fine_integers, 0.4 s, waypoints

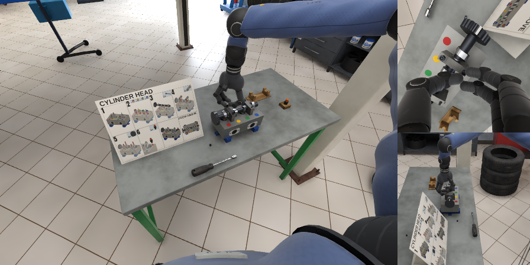R 755 -299 975, 0 0 -100, 71 70 0, 0, tips 0 -13 159, 15 12 161, -15 3 157. Base. Head -12 49. Camera 133 -23 1541, 64 -13 -76, -21 -98 0
75531,-29898,97512,-12099,-28954,33,0,0,-1256,15888,1517,1214,16108,-1517,349,15683,0,0,0,-2088,8546

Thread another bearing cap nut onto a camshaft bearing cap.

75054,-30139,97444,-21793,-22632,-23,0,0,-521,15448,1517,178,15562,-1517,405,15692,-8,-2,-1,-2082,8546
